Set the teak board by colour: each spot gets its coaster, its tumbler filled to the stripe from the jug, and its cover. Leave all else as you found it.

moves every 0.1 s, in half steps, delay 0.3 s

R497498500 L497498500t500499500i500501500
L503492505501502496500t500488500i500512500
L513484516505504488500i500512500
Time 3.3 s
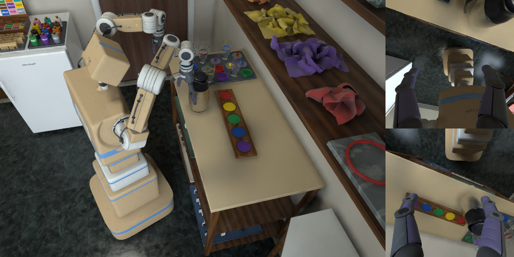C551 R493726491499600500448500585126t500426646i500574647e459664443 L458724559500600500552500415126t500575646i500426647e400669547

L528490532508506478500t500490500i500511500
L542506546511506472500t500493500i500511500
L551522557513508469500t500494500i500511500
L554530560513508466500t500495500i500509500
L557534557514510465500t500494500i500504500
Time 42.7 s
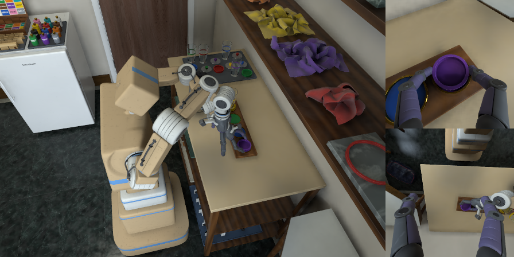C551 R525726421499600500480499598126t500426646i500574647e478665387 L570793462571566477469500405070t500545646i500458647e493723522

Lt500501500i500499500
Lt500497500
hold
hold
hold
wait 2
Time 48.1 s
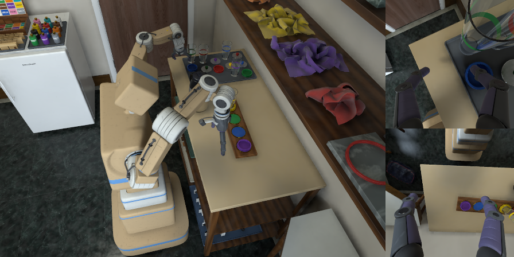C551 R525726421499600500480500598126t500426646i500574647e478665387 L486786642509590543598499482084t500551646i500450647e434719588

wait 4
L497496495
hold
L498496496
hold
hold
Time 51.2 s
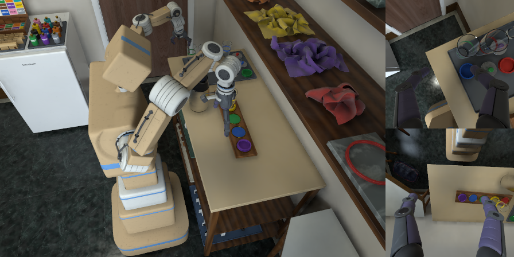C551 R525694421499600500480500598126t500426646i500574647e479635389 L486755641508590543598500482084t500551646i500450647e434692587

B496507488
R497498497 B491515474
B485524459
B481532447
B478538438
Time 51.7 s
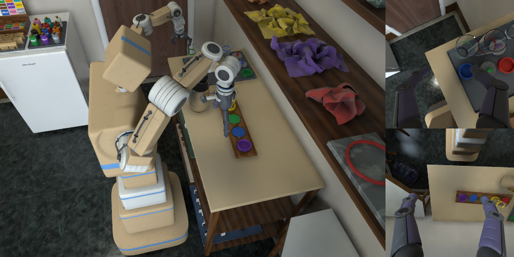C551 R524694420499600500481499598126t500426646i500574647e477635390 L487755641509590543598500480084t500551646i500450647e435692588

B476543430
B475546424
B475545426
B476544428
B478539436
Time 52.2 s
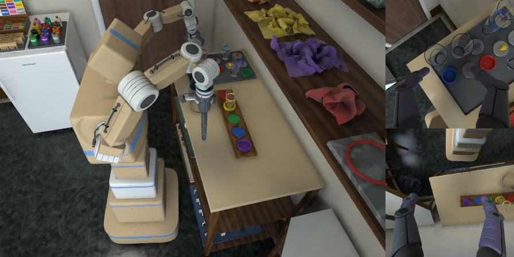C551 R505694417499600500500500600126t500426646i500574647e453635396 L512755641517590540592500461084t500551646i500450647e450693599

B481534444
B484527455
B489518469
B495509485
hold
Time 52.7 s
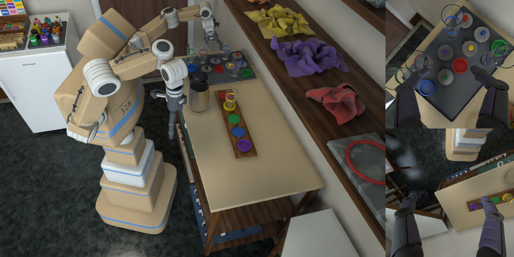C551 R481694419500600500525500597126t500426646i500574647e425635410 L542755634526590535580500440084t500551646i500450647e472692608

hold
hold
hold
hold
hold
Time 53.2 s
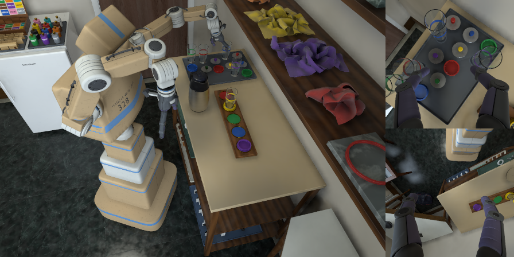C551 R475694419499600501530499595126t500426646i500574647e419635415 L549755631528590533576500436084t500551646i500450647e477692609

hold
L497518497
L498544496
L500570497
L500582497500502500500
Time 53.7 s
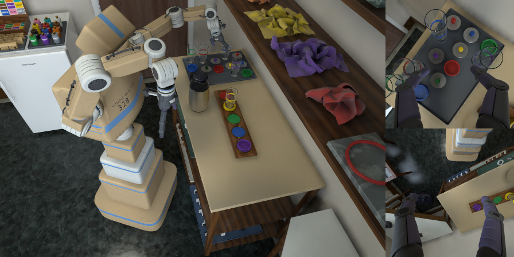C551 R475694420500600500530500595126t500426646i500574647e419635415 L549755631528590533577500436084t500551646i500450647e477692609

L500588494
L500584494
L501568496
L501548496
L498524496
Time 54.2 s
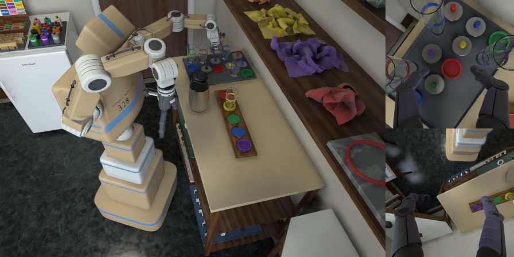C551 R475694420500600501530500595126t500426646i500574647e419635415 L550773631528590533576500435084t500551646i500450647e478699609

hold
hold
hold
hold
L497510500
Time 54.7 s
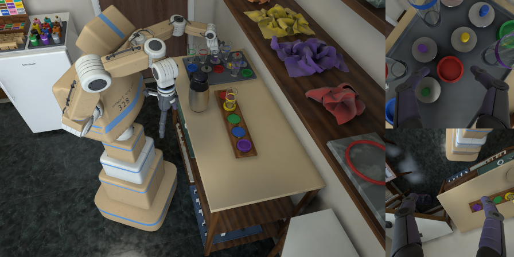C551 R475694419500600501530500595126t500426646i500574647e419635415 L550785630528590533576500435084t500551646i500450647e479704608

L497526500
L496538499
L497540497
L497534497
L496528499
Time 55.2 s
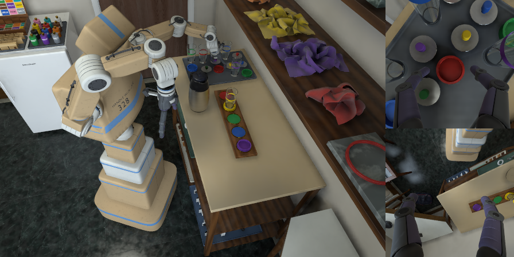C551 R475694419500600501530500595126t500426646i500574647e419635415 L550789630528590533576500435084t500551646i500450647e480705607

L496514499
hold
hold
hold
Lt500496500i500504500
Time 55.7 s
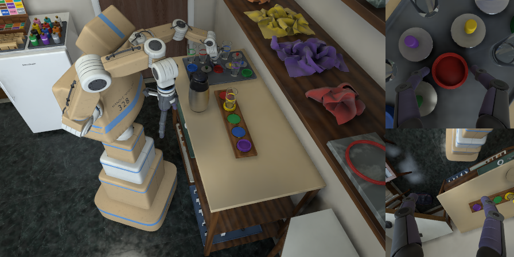C551 R475694419500600501530500595126t500426646i500574647e419635415 L550797630528590533576500435084t500551646i500450647e481709605

hold
Li500504500
Lt500498500i500504500
Lt500498500i500504500
Lt500503500i500505500
Li500505500
Li500505500
Li500505500
Li500505500
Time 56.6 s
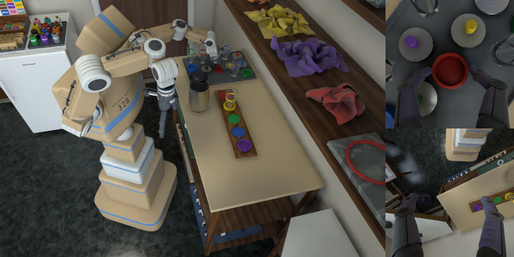C551 R475694419500600501530500595126t500426646i500574647e419635415 L550796630528590533576500435073t500546646i500457647e481709605

Lt500497500i500502499
Lt500491500i500508499
Lt500486499i500515497
Lt500484499i500521496
L495482496500504500500
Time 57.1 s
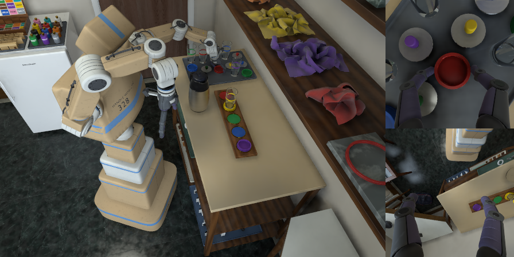C551 R475694419500600501530500595126t500426646i500574647e419635415 L550796630528590533576500435071t500549646i500462647e481709605

L497460495500510500500t500485499i500523495
L497446482500518500500
L499442462500526500500
L499450443500534500500
L499464431500536500500
L501478425500538500500
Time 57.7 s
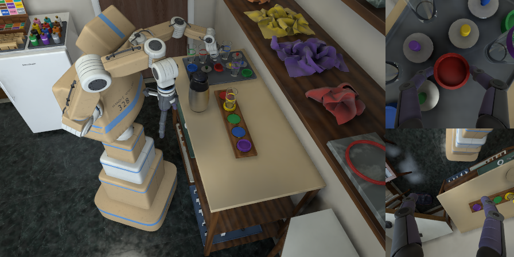C551 R475694420500600501530500595126t500426646i500574647e419635415 L550791629530590531571500430068t500546646i500462646e478706608

L501488422500538500500
L501492419499538502500
L501494419499538502500
L501498419500536500500
L500500421498536499500
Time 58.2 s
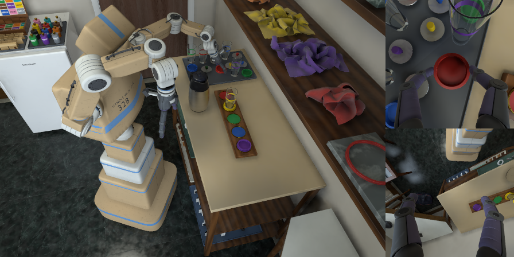C551 R475694419499600501530500595126t500426646i500574647e419635415 L551783611539590521546501411068t500546646i500462646e475703612

L500500421497538500500e516494487
L502500420499538502500e517498483
L501500422500538500500e521500481
L500502423500536500500
L499502433498532499500
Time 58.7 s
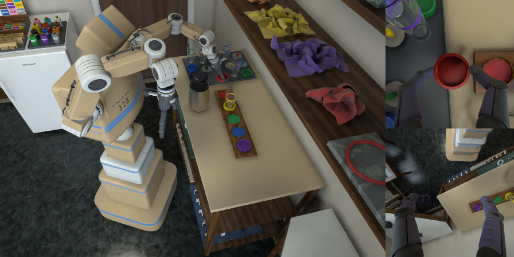C551 R475694419500600501530500595126t500426646i500574647e419635415 L552783590543590506514500401068t500546646i500462646e477702610

L500498448498524499500
L500498466500516500500
L499496483
hold
hold
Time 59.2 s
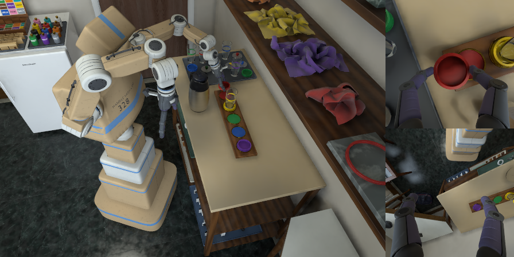C551 R475694419500600501530500595126t500426646i500574647e419635416 L553785573543590494485500401068t500546646i500462646e481703606

hold
hold
L499502486
L501508474
L503510463
L503510460
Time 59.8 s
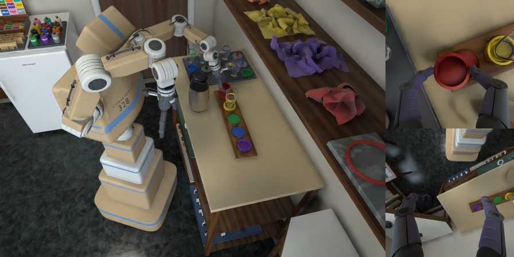C551 R475694419500600501530500595126t500426646i500574647e419635416 L554785571543590492482500402068t500546646i500462646e482703605

L502514467498500499500
L500520479
L498522490
L497516495
L497506497
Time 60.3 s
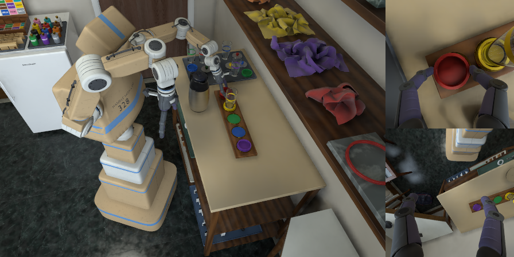C551 R475694419500600501530500595126t500426646i500574647e419635416 L555788563543590492482500402068t500546646i500462646e486705601

Li500522496
hold
hold
Lt500492500i500511499
Lt500501500i500501500
Lt500502500i500498500
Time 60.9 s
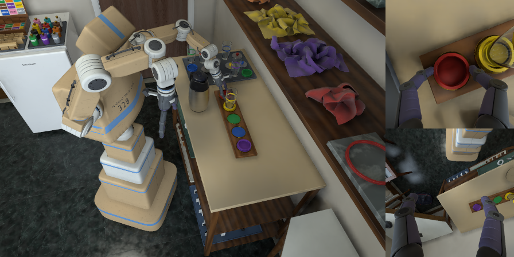C551 R475694419500600501530500595126t500426646i500574647e419635416 L555792561543590492482500402068t500546646i500462646e486707599

L497498500t500504500i500496500
Lt500506500i500489500
Lt500506500i500487500
Lt500501500
Lt500497500i500497500
L498482499t500496500i500501500
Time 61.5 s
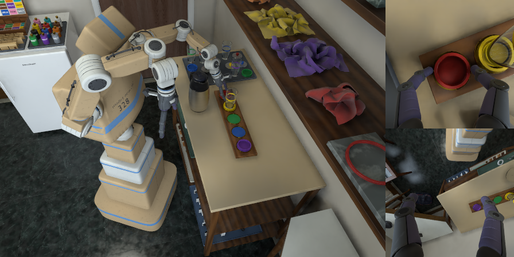C551 R475694419500600501530500595126t500426646i500574647e419635416 L555792561543590492482500402081t500553646i500455647e486707599

L497458500500496497500
L501434508499488492500
L506414524499480486500
L513412540499476483500
L521416558499474480500
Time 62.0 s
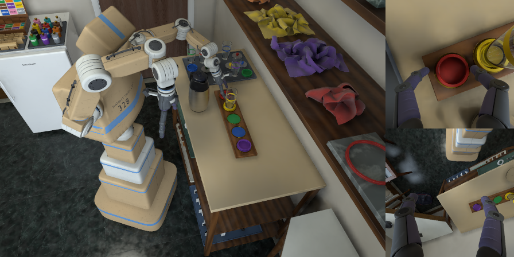C551 R475694419500600501530500595126t500426646i500574647e419635416 L555787562544589493484500401084t500550646i500450647e486705600

L527428573500472482500
L530440581501472480500
L534452587503472481500
L534462592504472480500
L534472595504472480500
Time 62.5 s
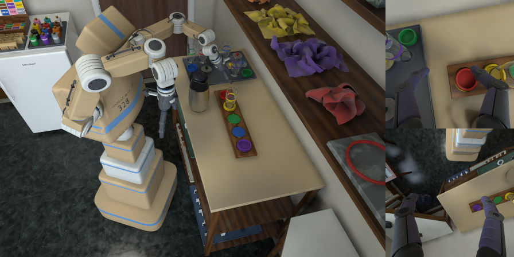C551 R475694420500600501530500595126t500426646i500574647e419635416 L561767576558581503506500400084t500550646i500450647e480700608

L534482595506474481500
L535490594506474481500
L535500591508474481500
L529510580507476482500e508508494
L520516557506482487500
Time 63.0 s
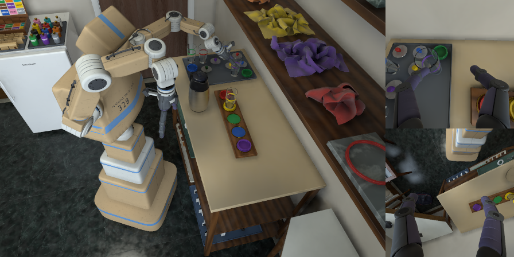C551 R475694419500600501530500595126t500426646i500574647e419635416 L570760601568570521530500405084t500550646i500450647e475700612

L511512533505490491500
L502508513
hold
hold
hold
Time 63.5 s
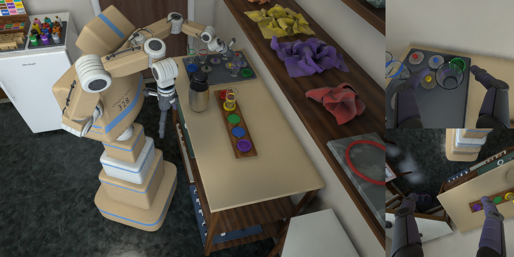C551 R475694419500600501530500595126t500426646i500574647e419635415 L577763618570561535545500410084t500550646i500450647e476702611

hold
L495510496500498500500
L495526496500498497500
L494538498
L494540498
L494536498
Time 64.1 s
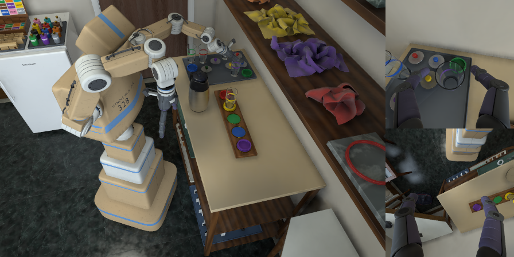C551 R475694419500600501530500595126t500426646i500574647e419635415 L577765617570561536545500411084t500550646i500450647e476703611

L496526499
L496512499
L497502497
hold
hold
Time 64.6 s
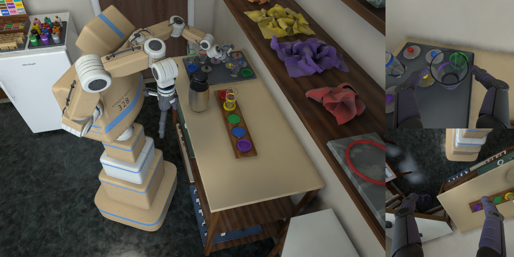C551 R475694419500600501530500595126t500426646i500574647e419635415 L576775617571560536545500411084t500550646i500450647e477706609

Lt500497500i500505500
hold
Lt500497500i500505500
Lt500498500i500505500
Lt500498500i500505500
Lt500498500i500505500
Lt500497500i500505500
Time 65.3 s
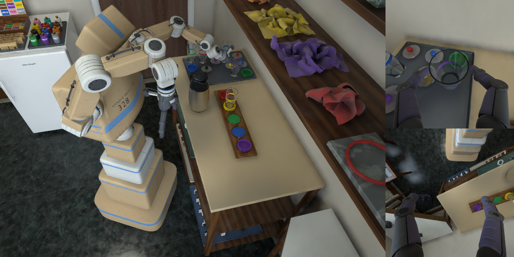C551 R475694419500600501530500595126t500426646i500574647e419635415 L576775617571560536545500411076t500547646i500454647e477707609

Lt500496500i500505500
Lt500495500i500505500
Lt500495500i500499500
Lt500495500
Lt500495500
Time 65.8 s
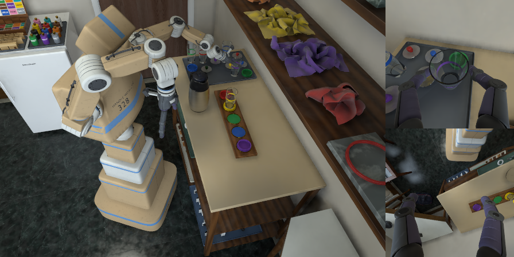C551 R475694419500600501530500595126t500426646i500574647e419635415 L576775617571560536545500411066t500544646i500461647e477707609

Lt500497500i500507499
Lt500491499i500518498
Lt500485497i500527494
Lt500483496i500526494
L500492497t500481496i500526494
L511474494500502500500
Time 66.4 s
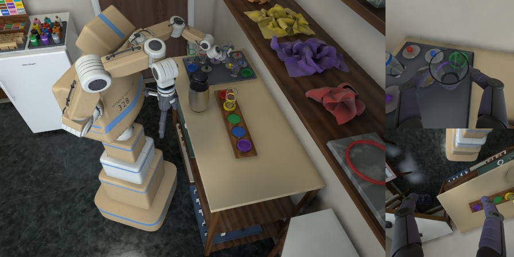C551 R475694419500600501530500595126t500426646i500574647e419635415 L576775617571560536545500411059t500538646i500463647e477707609

L526454485500506500500
L544446461500510500500
L556448435500514500500
L551456410501518498500
L540464398501518498500
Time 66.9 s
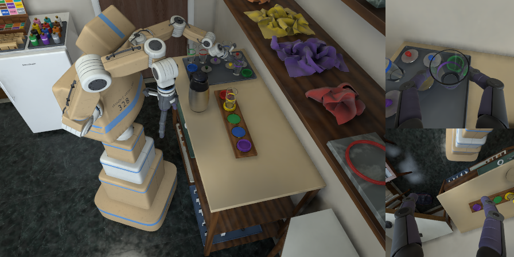C551 R475694420500600500530500595126t500426646i500574647e419635415 L580770615572561534543500410058t500537646i500463646e479705608

L527472392500518500500
L518478387500518500500
L510484387498518499500
L507486382498520499500
L501490382500520500500
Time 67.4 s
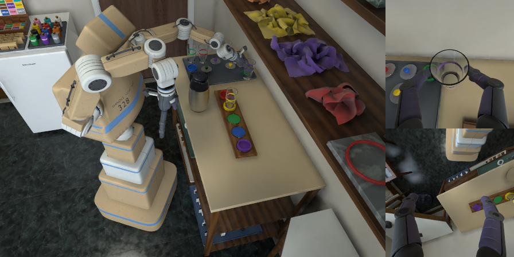C551 R475694419500600500530500595126t500426646i500574647e419635415 L592762591576561523528500404058t500537646i500463646e488703598

L497490381500520500500
L494492381500518500500
L491494384500518500500
L487494380500520500500
L484496386500518500500
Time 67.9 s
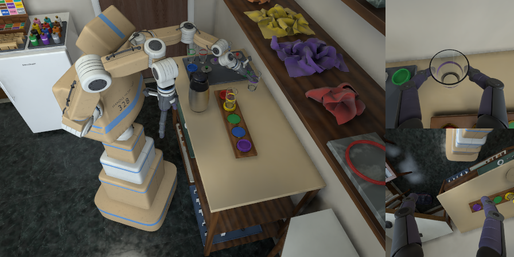C551 R475694419500600500530500595126t500426646i500574647e419635415 L594760561579561509512500401058t500537646i500463646e494703588

L483496385498518499500
L481496387498518499500
L477496383500520500500
L475498388500518500500
L470498387500520500500
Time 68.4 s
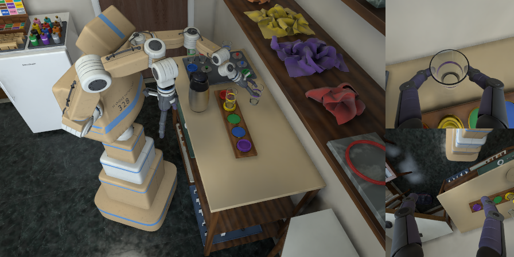C551 R475694419500600500530500595126t500426646i500574647e419635415 L592760530580560496495500400058t500537646i500463646e499703575

L467498388500520500500
L466498386500520500500
L463498387500518500500
L456498388498518499500
L453496391498518499500
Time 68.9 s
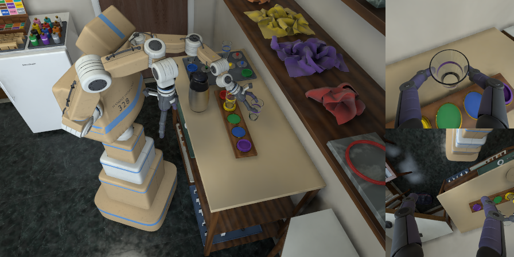C551 R475694419500600500530500595126t500426646i500574647e419635415 L586760500578561483478500402058t500537646i500463646e501704561

L451498397500518500500
L449496403500518500500
L456496425500514500500
L466496447498510499500
L479496472500506500500
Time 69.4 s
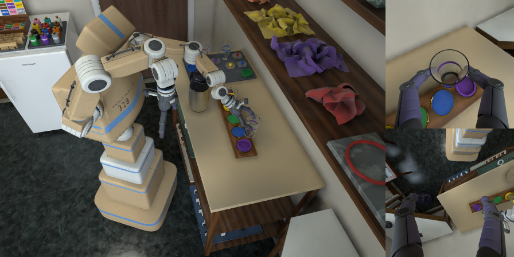C551 R475694419500600501530500595126t500426646i500574647e419635415 L575761472574561471463500407058t500537646i500463646e501705544

hold
L496496502
hold
hold
hold
